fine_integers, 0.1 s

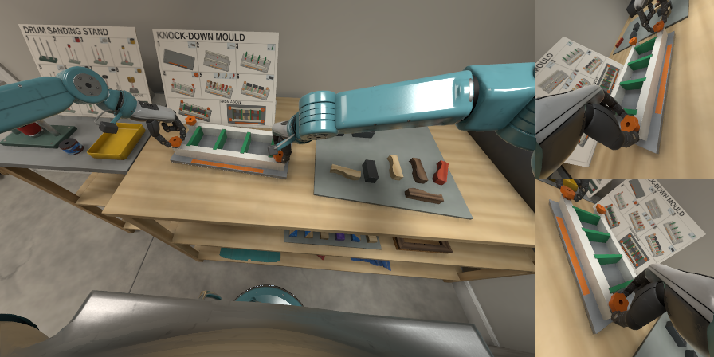R 521 -8 899, -1 0 -100, 91 41 -1, 17, tips 14 25 124, 15 68 125, 7 45 63. L 557 325 900, -1 1 -100, -67 74 1, 17, tips 15 -25 125, 15 -69 125, 7 -45 63. Base. Camera 164 5 1291, 57 4 -82, 7 -100 0
52139,-819,89943,-17107,-26294,95,1651,1360,2500,12394,1494,6838,12501,676,4464,6302,55698,32510,89995,11263,-29261,-123,1679,1537,-2516,12468,1522,-6930,12525,676,-4460,6275,0,0,0

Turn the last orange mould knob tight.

52130,-517,90043,-22241,-22204,-4,162,1871,4974,11597,1867,4543,11701,677,4448,6273,55610,32408,89995,4936,-30980,-141,175,1636,-4128,12072,1732,-5420,12125,677,-4462,6260,5,12,2
